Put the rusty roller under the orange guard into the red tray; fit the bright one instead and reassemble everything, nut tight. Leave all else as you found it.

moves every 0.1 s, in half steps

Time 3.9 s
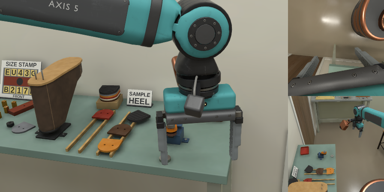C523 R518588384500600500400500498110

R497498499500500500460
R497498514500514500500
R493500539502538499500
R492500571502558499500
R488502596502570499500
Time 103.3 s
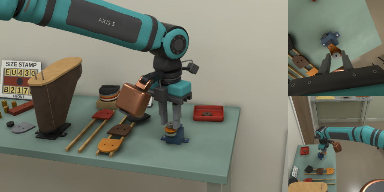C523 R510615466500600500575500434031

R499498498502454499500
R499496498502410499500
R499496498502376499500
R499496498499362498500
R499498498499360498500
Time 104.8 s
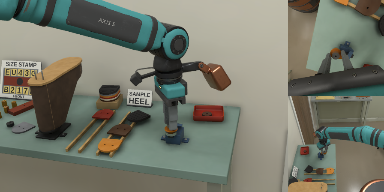C523 R511615466500600500463500593031

R499496498500358500500
R499496498502360499500
R499498498502360499500
R497498499502360499500
R497498499500358500500
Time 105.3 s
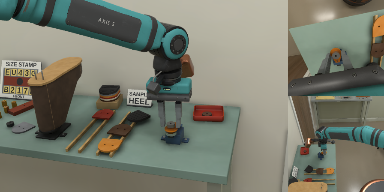C523 R511615466500600500404500527031

R497496499500358500500
R499496498500358500500
R499496498501360502500
R499498498500360500500
R499498498500358500500
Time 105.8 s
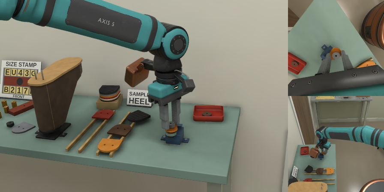C523 R511615466500600501435501424031

R499498498500358500500
R499496498498358501500
R497498499498366501500
R497498499500404500500
hold
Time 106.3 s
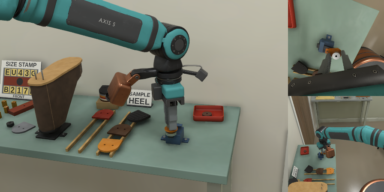C523 R511615466500600500525500403031

hold
hold
R499496498499500498500
hold
hold
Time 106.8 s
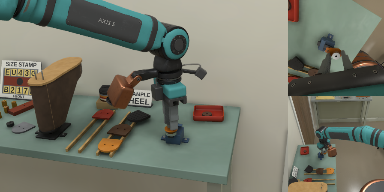C523 R511615466500600500532500405031

R497498499500500500500
hold
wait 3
R497498499500500500469
hold
hold
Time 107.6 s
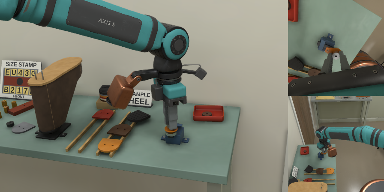C523 R511615465500600500532500405022

hold
R497498499500524500500
R497498499500568500500
R497498499500610500500
R497498499500634500500
R498498501500640500500
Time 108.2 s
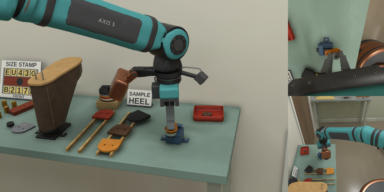C523 R511615465500600500483500401021

R498498501500642500500
R498498501500642500500
R498498501500642500500
R498498501500642500500
R498498501502642499500
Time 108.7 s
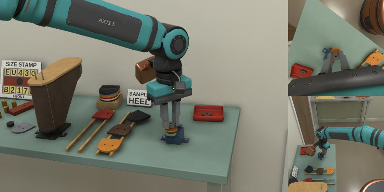C523 R511615465500600500407500463021

R498498501502642499500
R498498501502642499500
R498498501502644499500
R498498501502644499500
R498498501502642499500
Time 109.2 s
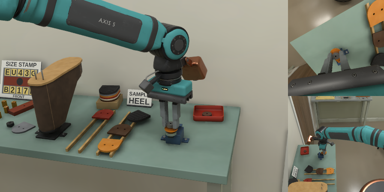C523 R511615465500600500421500561021

R498496501500642500500
R498496501500642500500
R498496501500642500500
R498496501500642500500
R498496501500642500500
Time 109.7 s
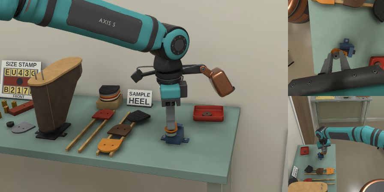C523 R511615465500600500511500599021

R498496501500644500500
R498496501500644500500
R498496501500642500500
R498496501500642500500
R498496501500642500500
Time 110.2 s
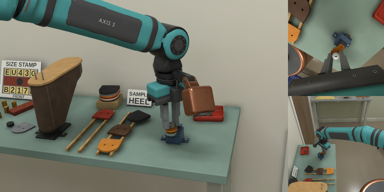C523 R511615465500600500591500542021

R498496501500642500500
R498496501500642500500
R497496499500642500500
R497496499500618500500
R497496499500574500500
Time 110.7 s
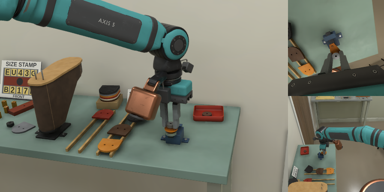C523 R511615465500600500588500453021

R498496501500534500500
hold
hold
hold
R498496501500500500510
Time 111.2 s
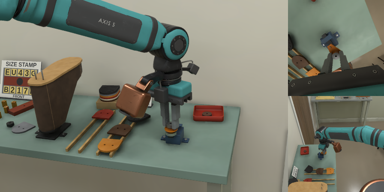C523 R511615465500600500575500434021

hold
hold
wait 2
R499496496
R499496496500492500500
R497496497500454500500
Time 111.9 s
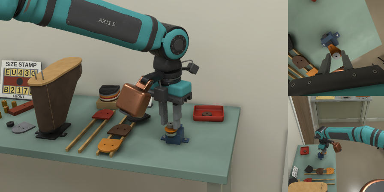C523 R511615466500600500575500434031

R497496499500410500500
R497496499502376499500
R499496498502362499500
R499496498500360500500
R499498498499358498500
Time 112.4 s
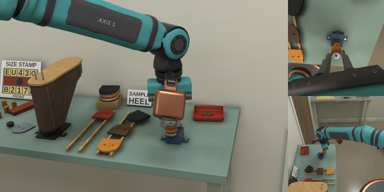C523 R511615465499600501600501509031

R497498499499358498500
R497498499501358497500
R497496499502360499500
R499496498502360499500
R499496498500360500500
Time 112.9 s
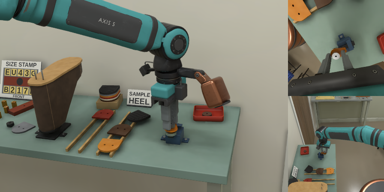C523 R510615466500600500552500585031

R499498498501358497500
R497498499501358497500
R497498499502358499500
R497496499500358500500
R499496498500360500500
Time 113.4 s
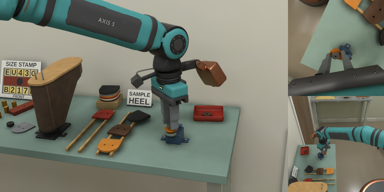C523 R510615466500600500445500584031

R499496498502360499500
R499496498502360499500
R499498498500358500500
R499498498500358500500
R499498498500358500500
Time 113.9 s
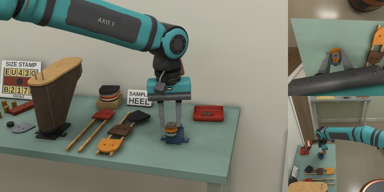C523 R511615466500600500400500496031

R499496498501358502500
R497496499500360500500
R497498499500360500500
R497498499500360500500
R499498498500358500500
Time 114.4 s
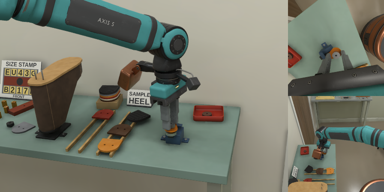C523 R510615466500600500451501413031

R499496498500358500500
R499496498500366500500
R497496499500404500500
hold
hold
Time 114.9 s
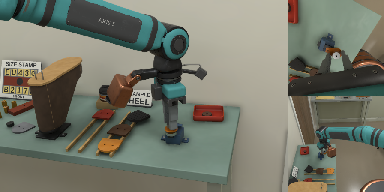C523 R511615466500600501531501405031

hold
hold
R499498498500500500469
hold
hold
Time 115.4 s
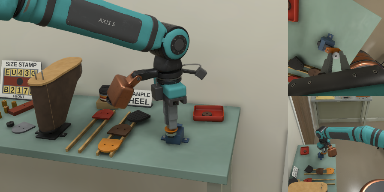C523 R511615465500600500532500405022

hold
R497498499500508500500
R497498499500546500500
R497498499500590500500
R497498499500624500500
R498498501500636500500
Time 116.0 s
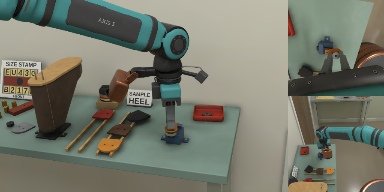C523 R511615465500600500493500400021

R498498501500640500500
R498498501500642500500
R498498501501642502500
R498498501501642502500
R497498499501642502500
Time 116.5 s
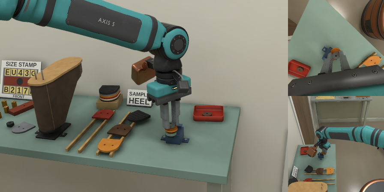C523 R511615465500600500411500454021

R497496499500642500500
R497496499500642500500
R498496501500642500500
R498496501500642500500
R498496501500634500500
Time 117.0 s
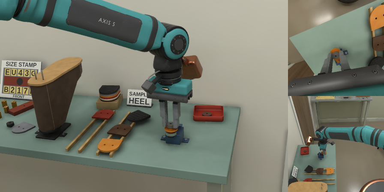C523 R511615465500600500415500553021

R498496501502596499500
R498496501502552499500
hold
hold
hold
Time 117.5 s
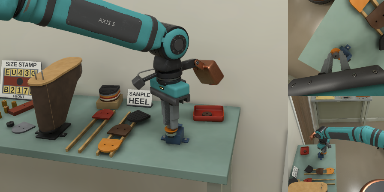C523 R511615465500600500444500583021

hold
R498496501500544500500
R498496501500590500500
R498496501500628500500
R497496499500638500500
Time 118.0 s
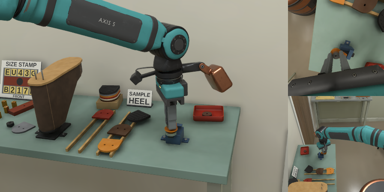C523 R511615465500600500481500598021

R497496499500640500500
R498496501500642500500
R498496501500642500500
R498496501500642500500
R498496501500642500500
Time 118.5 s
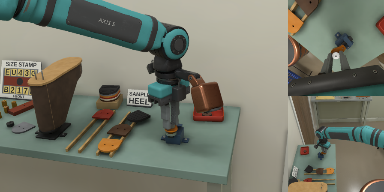C523 R511615465500600500581500559021

R498496501500642500500
R498496501500642500500
R498496501500642500500
R498496501500642500500
R498496501500634500500
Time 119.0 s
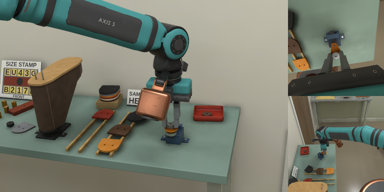C523 R511615466500600500593500463022

R497496499500596500500
R497496497503554501500
R495496498503520501500
hold
hold
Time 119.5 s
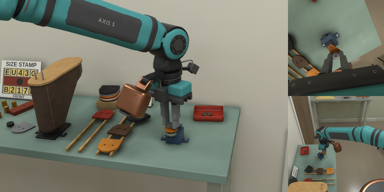C523 R511615466500600500576500435022

hold
R497496499500500500510
hold
hold
hold
R499498498501480502500
